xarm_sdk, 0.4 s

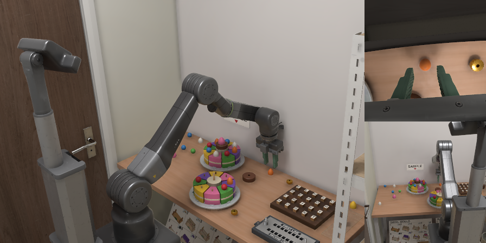R 735 -70 57, 12 0 -99, 0 -100 0, 38. Base. Camera -555 -1050 999, 58 70 -41, 75 -66 -7
arm.set_servo_cartesian([734.9, -70.4, 57.1, -179.9, -6.8, 0.1])
arm.set_gripper_position(296)
base.move(0.0, 0.0, 0.0)

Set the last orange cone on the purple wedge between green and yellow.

arm.set_servo_cartesian([735.7, -70.4, 25.4, -179.9, -6.8, 0.1])
